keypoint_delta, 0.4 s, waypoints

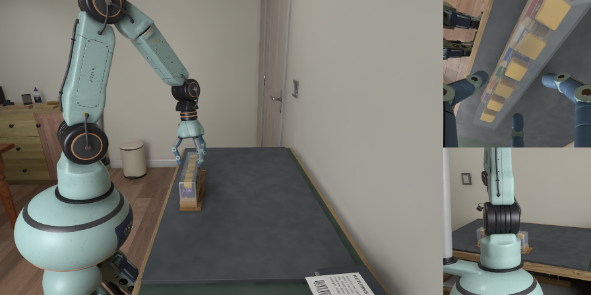R -106 401 923, 7 99 -13, 100 -8 -2, 80, tips 0 -52 147, 40 24 146, -39 24 147. Base. Camera 529, -1 36 93, 100 2 0

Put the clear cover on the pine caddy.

R502422504490501501511499500t500499500i505502500m493503500 B500500500
